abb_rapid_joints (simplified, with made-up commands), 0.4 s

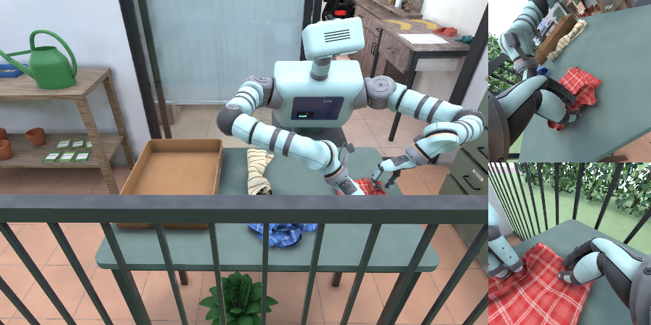R joints 112 45 -83 88 -100 45 -128, 614 77 842, -29 52 -80, 93 34 -12, 12, tips 13 27 105, 18 51 105, 4 52 105. L joints 81 70 -43 104 136 -82 -13, 545 149 855, 1 -7 -100, -7 99 -7, 18, tips 13 -24 105, 18 -55 105, 3 -55 105. Torso joints 83. Base. Camera 1272 -225 1468, -81 -5 -59, -4 100 -2
T_ROB_R: MoveAbsJ [112.0,44.6,-82.7,87.9,-99.8,45.0,-127.9], v10, fine, tool0;
T_ROB_R: g_MoveTo 11.6;
T_ROB_R: Set_thumb [12.8,27.4,104.7];
T_ROB_R: Set_index [17.7,51.4,105.3];
T_ROB_R: Set_middle [3.6,51.7,104.9];
T_ROB_L: MoveAbsJ [81.5,70.3,-43.0,104.2,135.9,-82.1,-12.9], v10, fine, tool0;
T_ROB_L: g_MoveTo 18.1;
T_ROB_L: Set_thumb [13.0,-23.9,104.7];
T_ROB_L: Set_index [17.6,-54.6,105.3];
T_ROB_L: Set_middle [3.5,-54.8,105.3];
Set_torso [82.6];
Set_base [0.0,0.0,0.0];

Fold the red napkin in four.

T_ROB_R: g_MoveTo 11.9;
T_ROB_R: Set_thumb [12.7,27.5,104.8];
T_ROB_R: Set_index [17.8,51.6,105.3];
T_ROB_R: Set_middle [3.6,51.1,105.1];
T_ROB_L: MoveAbsJ [81.9,73.7,-41.4,103.0,141.1,-85.4,-14.2], v80, fine, tool0;
T_ROB_L: g_MoveTo 18.6;
T_ROB_L: Set_thumb [13.1,-23.8,105.1];
T_ROB_L: Set_index [17.7,-54.5,105.7];
T_ROB_L: Set_middle [3.5,-54.8,105.5];
Set_base [0.2,0.2,0.0];
